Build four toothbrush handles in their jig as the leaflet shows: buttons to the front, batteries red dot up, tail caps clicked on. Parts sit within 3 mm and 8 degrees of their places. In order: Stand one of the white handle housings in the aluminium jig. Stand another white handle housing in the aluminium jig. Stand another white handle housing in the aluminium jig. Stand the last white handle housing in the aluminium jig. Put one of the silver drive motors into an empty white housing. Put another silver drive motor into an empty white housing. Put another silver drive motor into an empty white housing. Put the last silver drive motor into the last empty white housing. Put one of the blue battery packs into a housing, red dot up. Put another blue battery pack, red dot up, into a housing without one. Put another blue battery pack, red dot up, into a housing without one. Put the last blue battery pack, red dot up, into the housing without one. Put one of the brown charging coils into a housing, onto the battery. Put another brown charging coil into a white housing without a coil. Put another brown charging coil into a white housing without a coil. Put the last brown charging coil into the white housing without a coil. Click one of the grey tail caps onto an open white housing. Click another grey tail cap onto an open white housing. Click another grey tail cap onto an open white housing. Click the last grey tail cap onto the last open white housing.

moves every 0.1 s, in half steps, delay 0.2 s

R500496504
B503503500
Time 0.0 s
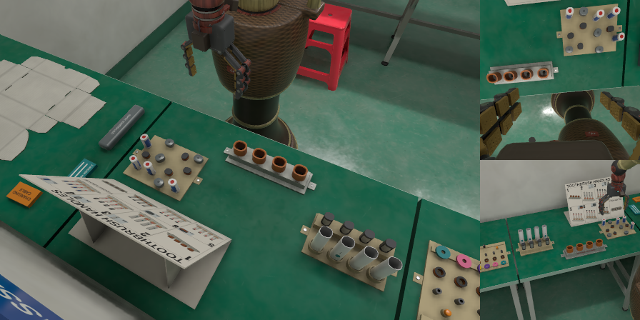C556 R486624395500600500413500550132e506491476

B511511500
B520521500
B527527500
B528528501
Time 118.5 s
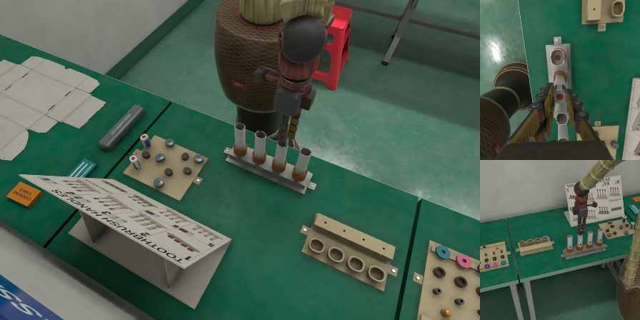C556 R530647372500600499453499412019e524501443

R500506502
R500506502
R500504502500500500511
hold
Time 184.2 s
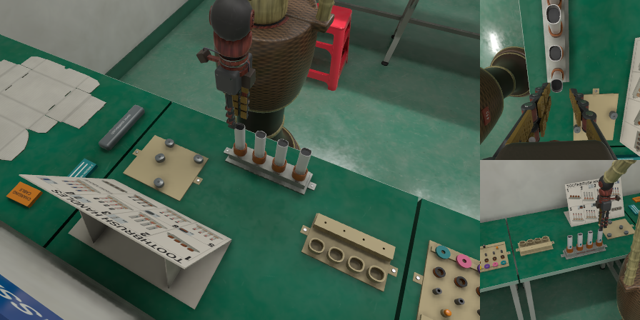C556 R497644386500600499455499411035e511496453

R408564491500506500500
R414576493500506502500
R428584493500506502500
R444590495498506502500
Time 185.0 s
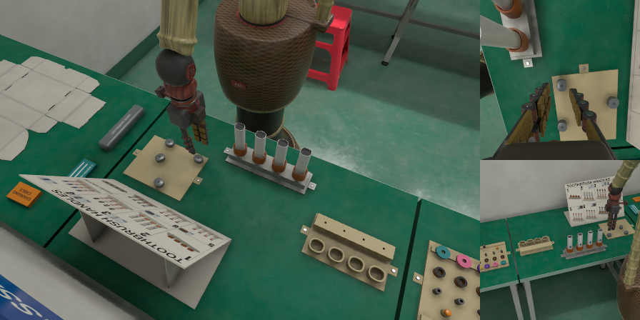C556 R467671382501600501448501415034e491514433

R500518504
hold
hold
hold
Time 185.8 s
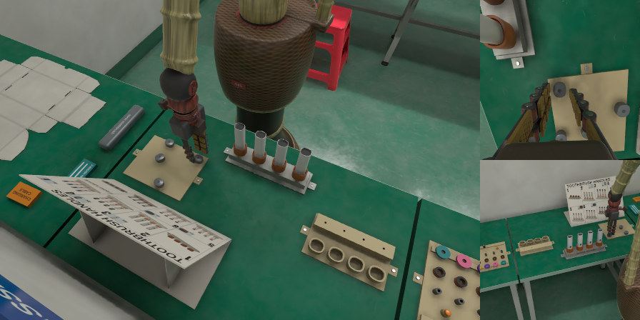C556 R466681382500600500447500415035e488520429

R500520504
R500510502
hold
hold
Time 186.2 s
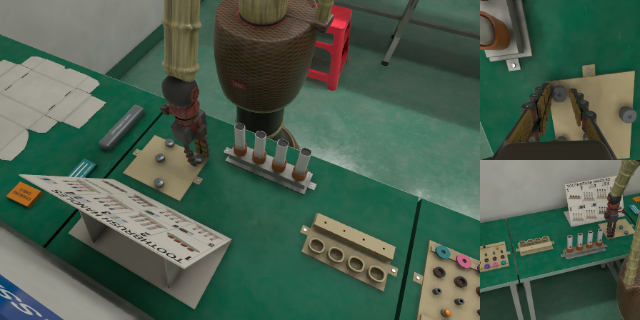C556 R466686381500600500447500415034e487524426

R500498502500500500478
hold
hold
hold
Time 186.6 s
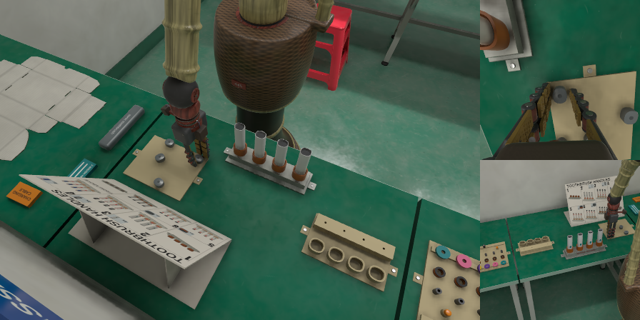C556 R467686381500600500447500415035e487524426

hold
hold
hold
hold
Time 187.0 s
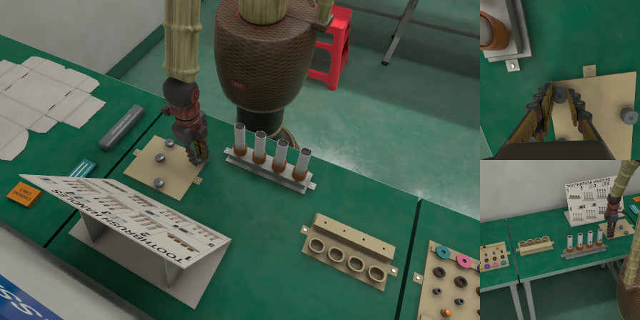C556 R467686381500600500447500415025e487525426

hold
hold
hold
hold
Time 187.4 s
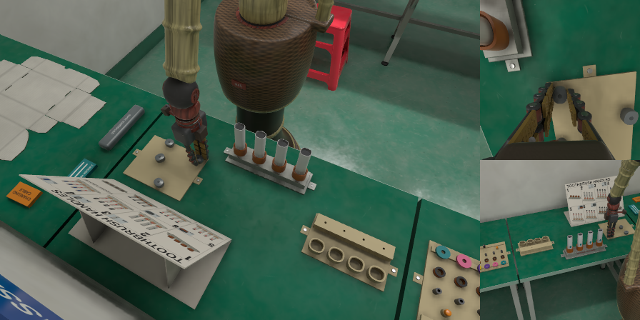C556 R467686381500600500447500415024e487525426

R500486504
R500472504
R502448502
R508428500
R520408496
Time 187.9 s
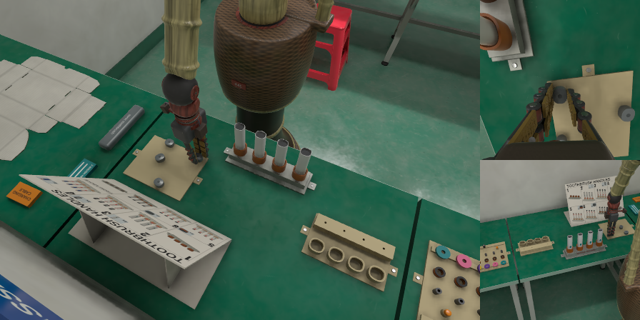C556 R467683382500600500447500415024e488523427

R534400492500498500500
R550398489500496500500
R566406487502496500500
R580416485502496498500
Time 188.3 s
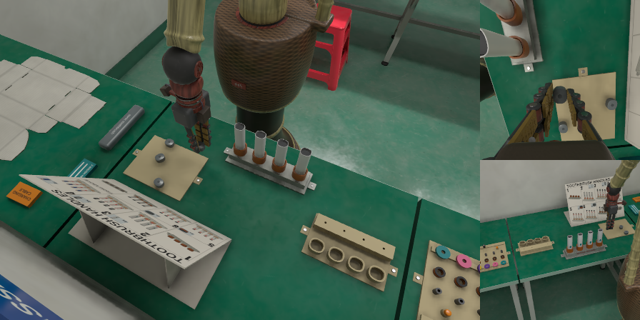C556 R472665380499600499447499415024e494511435

R588426481502496498500
R596434479500496498500
R602444479500496498500
R606452478500496498500
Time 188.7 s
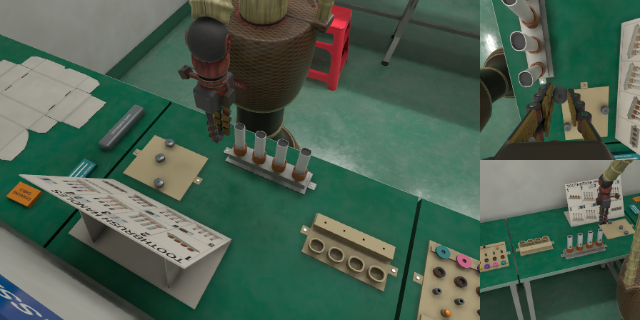C556 R489649377499600500450499414024e505501443

R608460478502496498500
R610466478500496498500
R612470476500496496500
R614476478500496496500
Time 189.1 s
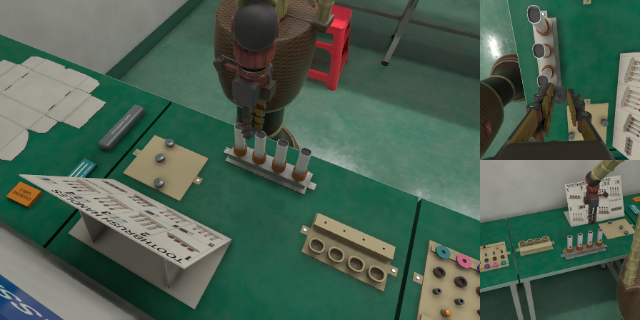C556 R510640372498600500452500412024e515497446

R612484478500496498500
R602500479500496498500
R588516481
R560536489
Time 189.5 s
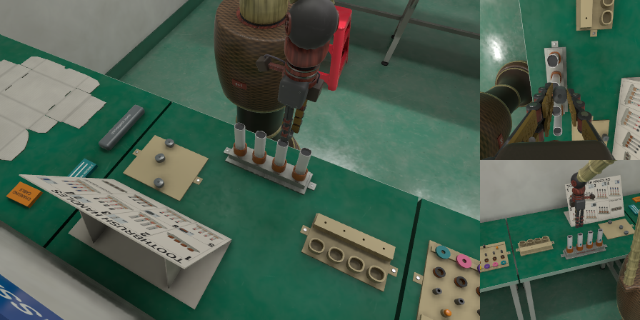C556 R533636367499600500454500411024e525497445

R534546494
R514540500
R504524502
R500510504
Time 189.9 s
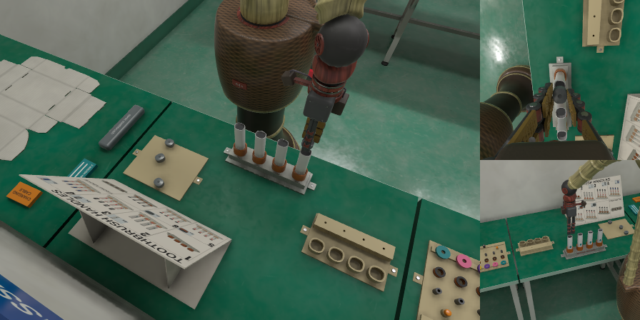C556 R545644364500600501455501411024e531501439

hold
hold
hold
hold
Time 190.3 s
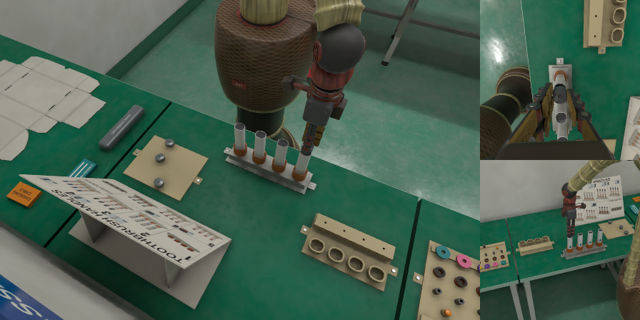C556 R545646364500600500455500411024e531503438

R500500502
R500504502498498500500
R500506504
R498504504
R498504502
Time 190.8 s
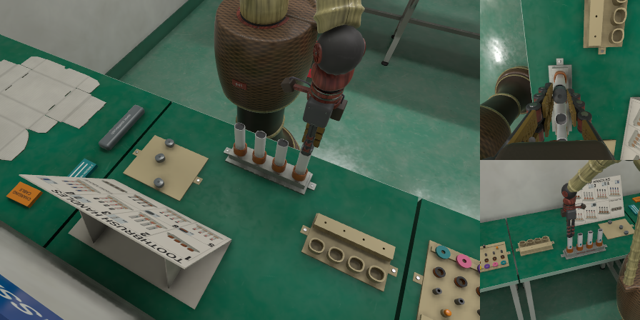C556 R545647364500600500456500410024e531504437

R500504502
R500506502
R500506502
R498508504
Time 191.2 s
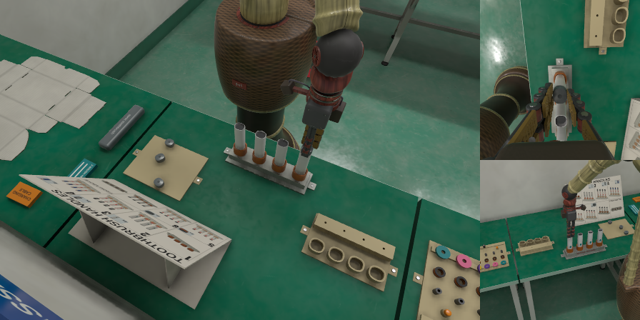C556 R545649364500600500456500410024e531504436

R500506504
R500510504
R500514504
R498518504
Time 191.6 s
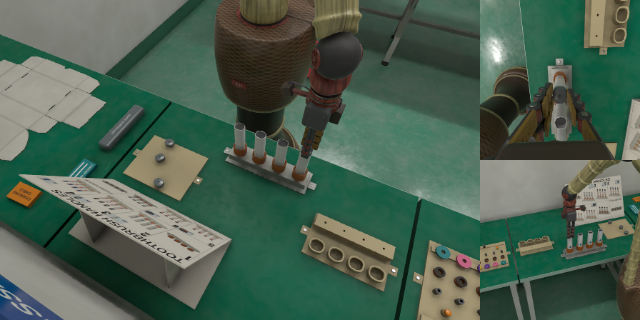C556 R545650364500600500456500410024e531505436

R498520504
R500522504
R500520506
R498516506
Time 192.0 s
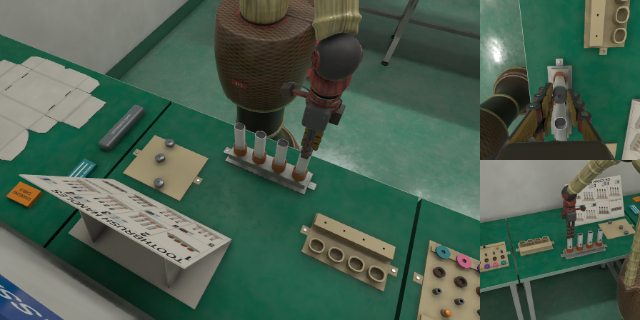C556 R545650364500600500456500410024e532506435

R498512506
R498506506
R498502508
hold
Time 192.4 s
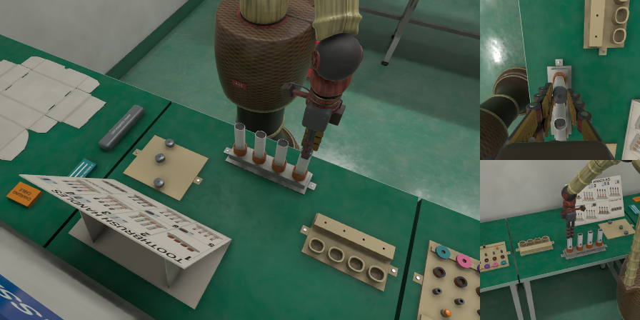C556 R545650364500600500456500410024e532506435

hold
hold
R500496504500500500500
hold
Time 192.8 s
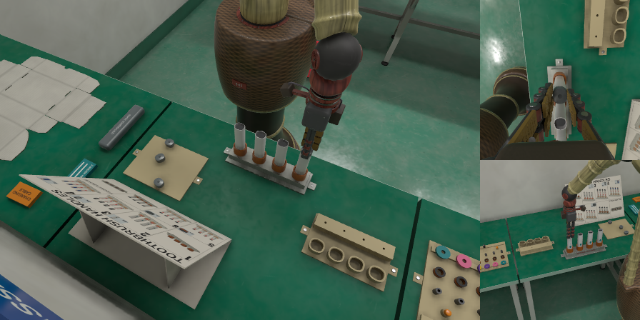C556 R545650364500600499456499410024e531505435

hold
hold
R498496504500500500510
hold
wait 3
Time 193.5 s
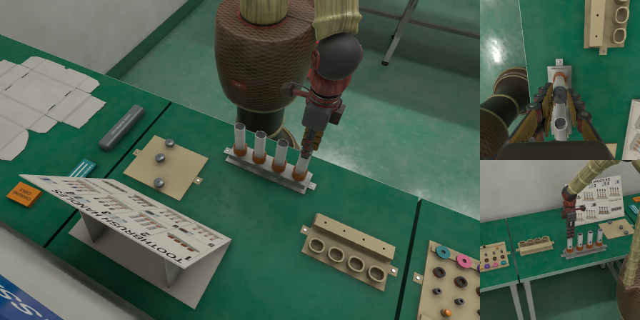C556 R545650364500600500456500410024e531505436

hold
hold
hold
R500494502
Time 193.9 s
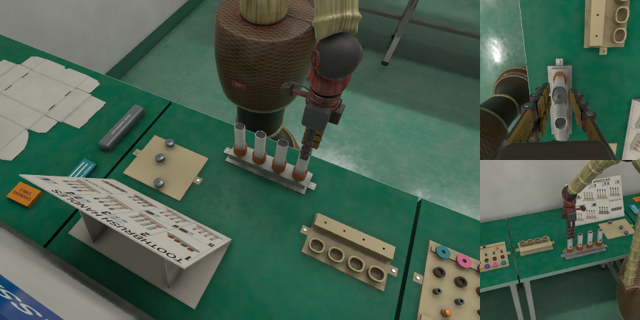C556 R545650364500600500456500410034e531505436

R500488504
R496476506
R488460508
R470450512
R444456519
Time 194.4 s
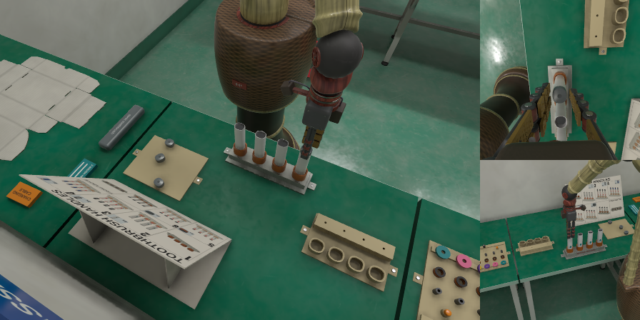C556 R545649364500600500456500410034e531504437

R418472529
R399488537
R391500538
R391506538500502502500
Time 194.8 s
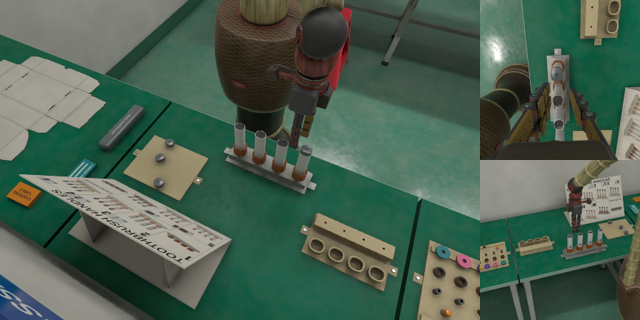C556 R535641367500600499456500410034e526499443

R391512538
R391514536
R391518538
R391518538
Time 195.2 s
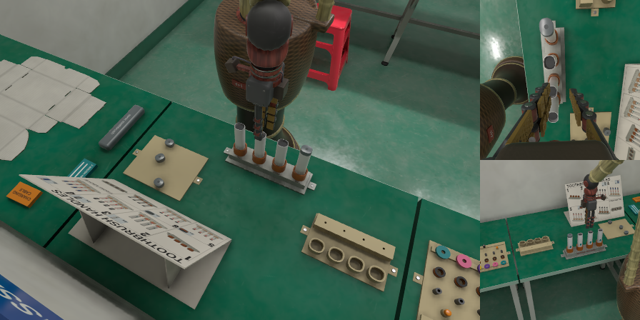C556 R512642375501600499455500411034e517497448

R391522538
R391524536
R391526536
R393530536502502502500
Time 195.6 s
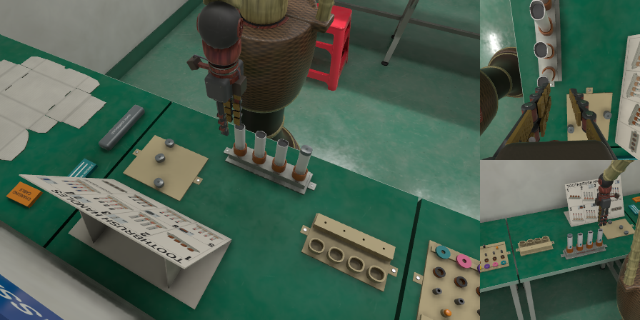C556 R490646382501600499455500411034e507498449

R395534536
R395540536
R397544537
R403552535
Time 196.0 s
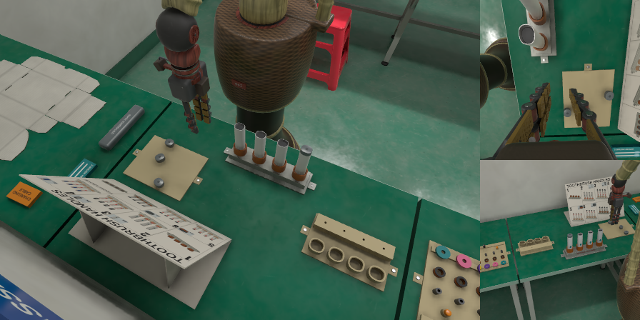C556 R469653389501600500454501411034e496502447

R412560531
R428570527
R444572519
R468566514
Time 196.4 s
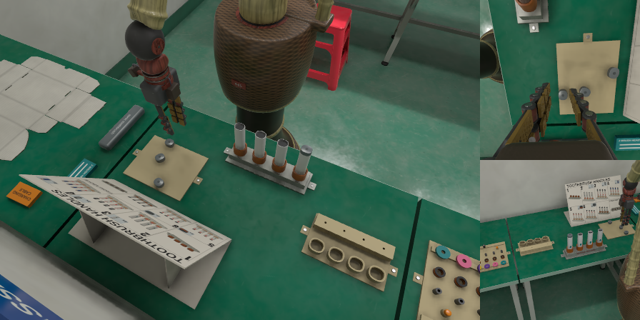C556 R449663395501600500454501411034e483509444

R484554508
R498538504
R502522502
hold
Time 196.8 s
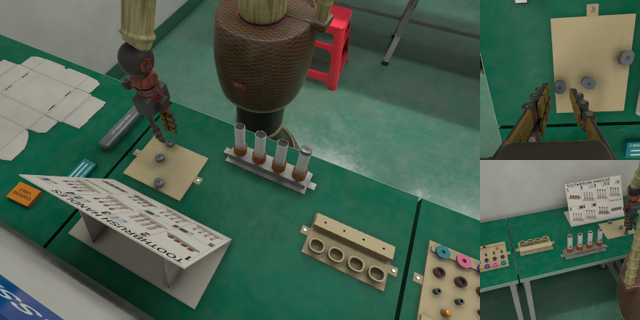C556 R441677398501600500454501411034e474518440

R500500500
hold
hold
hold
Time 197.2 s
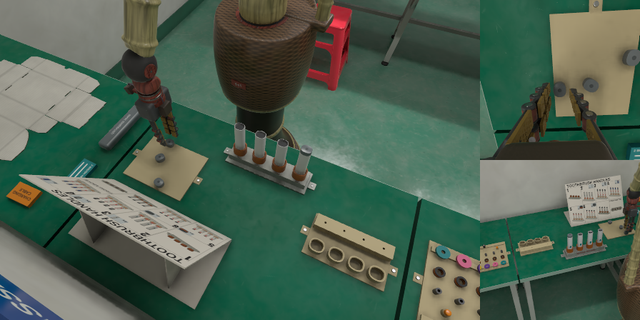C556 R441680398500600500454500411034e474520438

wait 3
R502504502498502500500
R504510502
R504520504
R502522502500502500500
R500520502
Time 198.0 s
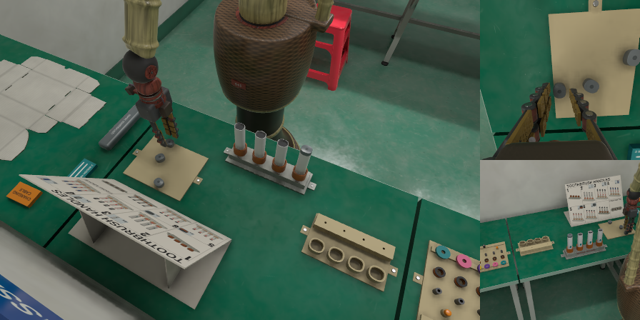C556 R441682398500600500453500412034e473521438

R500510502
R502504504
hold
hold
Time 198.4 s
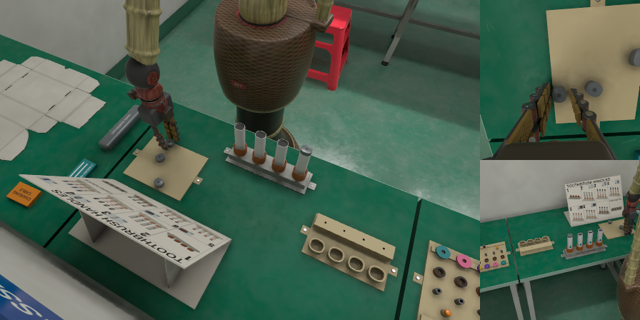C556 R441686398500600500453500412034e472524436

R500496502500500500479
hold
hold
hold
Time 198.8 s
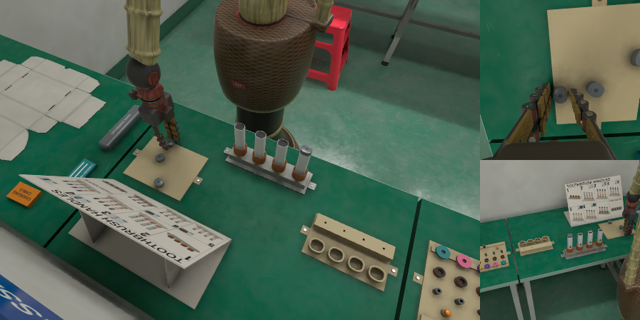C556 R441686398500600500453500412034e472524436

hold
hold
hold
hold
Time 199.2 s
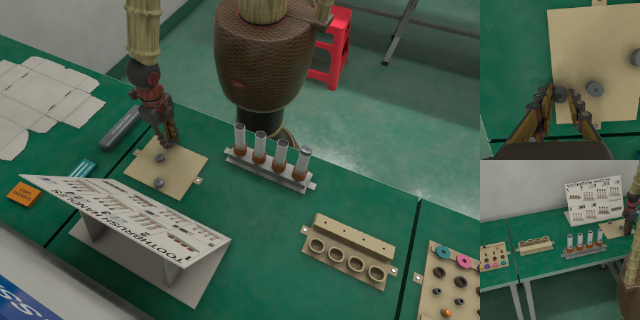C556 R441686398500600500453500412025e472524436

hold
hold
R502488502
R502476500
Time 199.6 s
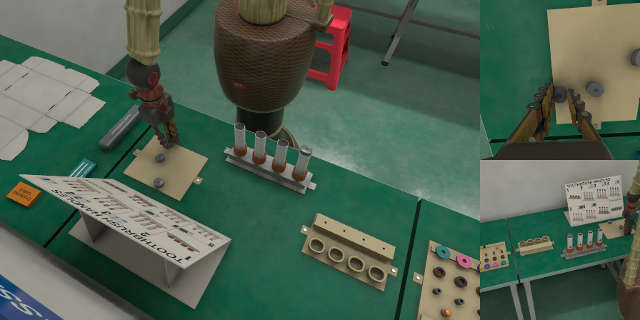C556 R441686398500600500453500412024e472524436

R508456498
R518438496
R536422491
R554416485
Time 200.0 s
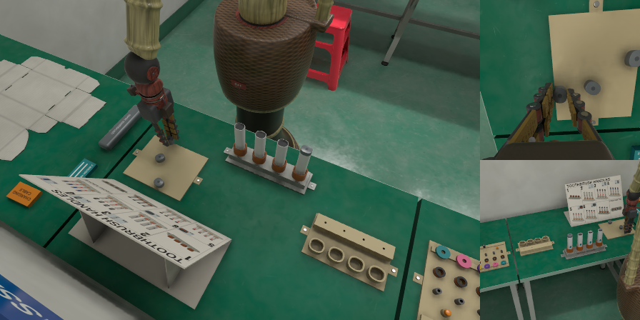C556 R442680397500600500453499412024e474521438

R572418479
R582426477500498498500
R588436475
R592440473
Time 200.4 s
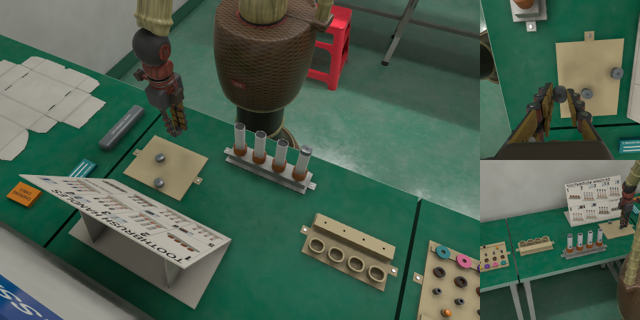C556 R454664394499600499453499412024e485510443

R594446473
R596448471
R598452473
R598454471
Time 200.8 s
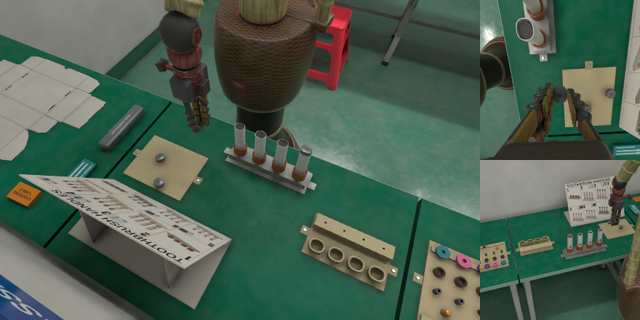C556 R473653388499600499453499412024e498501447

R600458471
R600460471502498498500
R602462471
R602466471
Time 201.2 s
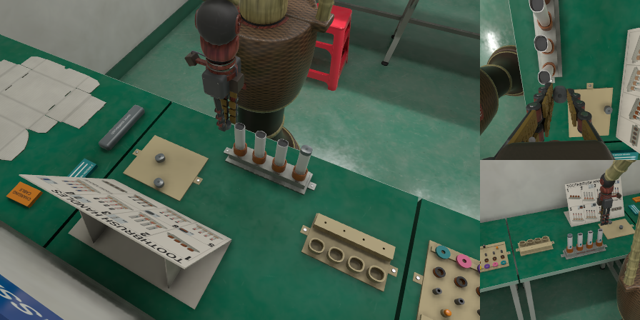C556 R494644382499600499453499412024e508497450

R604472470
R602480471
R594494473
R578510479
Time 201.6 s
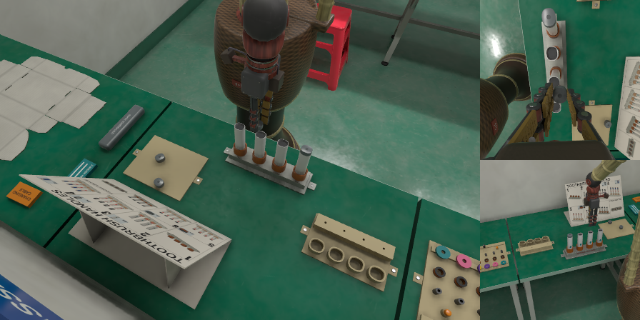C556 R515638376499600500454500411024e517495451

R554526485
R532538492
R512534498
R502524502
